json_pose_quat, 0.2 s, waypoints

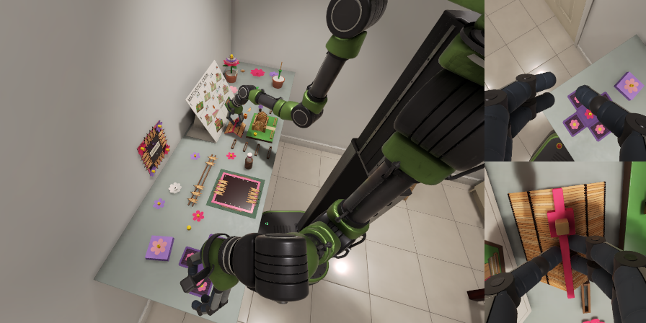R 393 -503 59, -5 2 -100, -95 30 5, 4, tips 0 -10 145, 12 10 147, -12 11 147. L 482 398 421, 43 30 -85, 57 -82 0, 20, tips 0 19 145, 12 -18 147, -12 -18 147. Base. Camera 418 459 935, -5 -61 -79, -100 2 5
{"right": {"position": [0.393, -0.503, 0.059], "rotation": [0.016, 0.593, -0.805, -0.021], "gripper": 0.004, "thumb": [0.000, -0.010, 0.145], "index": [0.012, 0.010, 0.147], "middle": [-0.012, 0.011, 0.147]}, "left": {"position": [0.482, 0.398, 0.421], "rotation": [0.083, -0.918, -0.287, -0.260], "gripper": 0.020, "thumb": [0.000, 0.019, 0.145], "index": [0.012, -0.018, 0.147], "middle": [-0.012, -0.018, 0.147]}, "base": [0.000, 0.000, 0.000]}

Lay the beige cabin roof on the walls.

{"right": {"position": [0.393, -0.503, 0.075], "gripper": 0.000, "thumb": [0.000, -0.001, 0.141], "index": [0.012, 0.002, 0.144], "middle": [-0.012, 0.004, 0.144]}, "left": {"thumb": [0.000, 0.019, 0.146]}}
